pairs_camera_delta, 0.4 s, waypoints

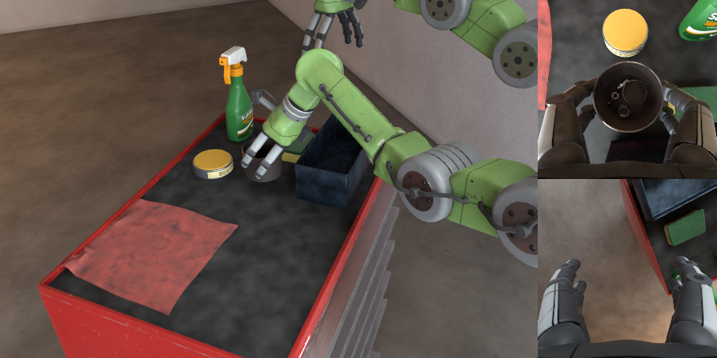R 151 -310 1228, 4 82 57, -76 40 -52, 126, tips 18 -74 147, 18 74 147, -18 74 147, -18 -74 147. L -12 -45 1096, -41 57 71, 47 -53 70, 71, tips 18 45 147, 18 -42 147, -18 -42 147, -18 44 147. Camera 1606, -4 -82 -57

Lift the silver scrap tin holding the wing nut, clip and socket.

R: position x=+0 y=+0 z=+0 | L: position x=+10 y=-35 z=-23 rotation rx=+8.0 ry=-13.2 rz=-15.0 grip=-15 thumb thumb_x=+0 thumb_y=-8 thumb_z=+0 index index_x=+0 index_y=+14 index_z=-1 middle middle_x=+0 middle_y=+14 middle_z=-1 ring ring_x=+0 ring_y=-14 ring_z=-1
